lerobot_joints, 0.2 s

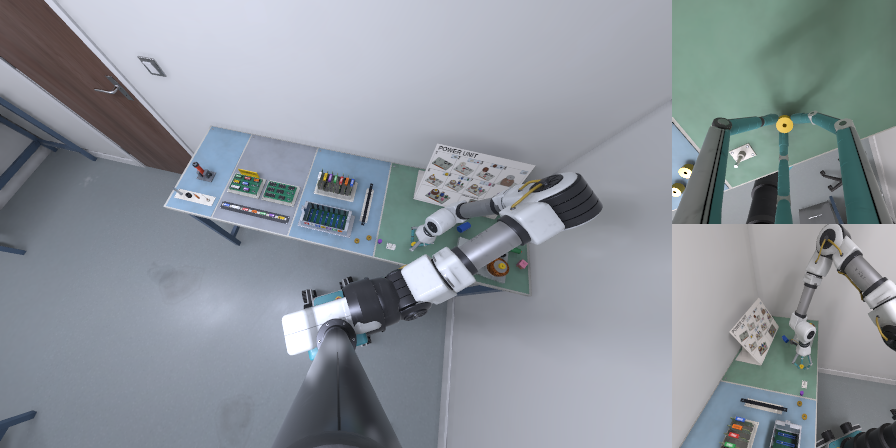R joints -18 125 -44 122 -82 20 12, 221 -467 877, 0 0 -100, -100 -8 0, 20, tips 0 -16 199, 15 10 199, -15 8 200. Torso joints 428. Base. Camera 36 -25 1927, 35 -9 -93, -27 -96 0
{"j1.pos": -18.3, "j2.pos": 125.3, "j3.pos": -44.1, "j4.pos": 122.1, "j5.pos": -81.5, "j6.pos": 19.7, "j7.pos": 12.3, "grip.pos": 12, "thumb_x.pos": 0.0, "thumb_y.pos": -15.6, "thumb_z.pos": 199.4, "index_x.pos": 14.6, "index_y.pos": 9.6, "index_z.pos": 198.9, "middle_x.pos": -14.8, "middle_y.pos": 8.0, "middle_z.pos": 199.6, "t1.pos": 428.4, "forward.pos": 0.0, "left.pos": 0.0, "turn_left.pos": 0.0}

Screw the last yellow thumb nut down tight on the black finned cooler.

{"j1.pos": 0.7, "j2.pos": 122.6, "j3.pos": -62.5, "j4.pos": 117.4, "j5.pos": -71.9, "j6.pos": 24.6, "j7.pos": -27.1, "grip.pos": 3, "thumb_x.pos": 0.0, "thumb_y.pos": -6.6, "thumb_z.pos": 196.9, "index_x.pos": 4.6, "index_y.pos": 3.9, "index_z.pos": 195.3, "middle_x.pos": -2.8, "middle_y.pos": 2.0, "middle_z.pos": 195.6, "t1.pos": 428.4, "forward.pos": 0.0, "left.pos": 0.0, "turn_left.pos": 0.0}
